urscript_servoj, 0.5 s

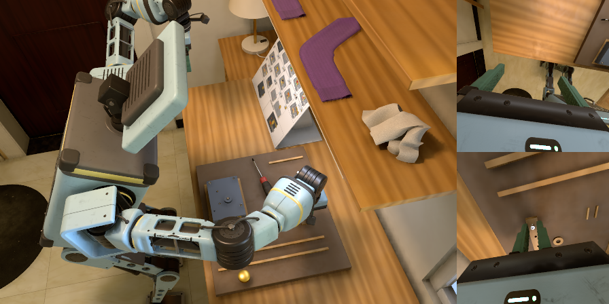R joints 128 25 -109 70 -78 77 -51, 626 -187 51, 0 0 -100, -100 -5 0, 17. L joints 28 111 40 122 129 -107 46, 317 364 324, 0 0 -100, 0 -100 0, 110. Torso joints 360. Base. Camera 383 -764 1152, 2 63 -78, 99 -13 -7
servoj([2.2296, 0.4396, -1.9082, 1.2207, -1.3590, 1.3508, -0.8866]) # right
rq_move(216) # right
servoj([0.4933, 1.9293, 0.6938, 2.1368, 2.2513, -1.8671, 0.8080]) # left
rq_move(0) # left
set_torso([0.360])
set_base([0.000, 0.000, 0.0000])

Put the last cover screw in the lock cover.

servoj([2.2141, 0.4379, -1.9109, 1.2151, -1.3669, 1.3372, -0.8887]) # right
rq_move(244) # right
servoj([0.4919, 1.9313, 0.6940, 2.1357, 2.2513, -1.8658, 0.8074]) # left
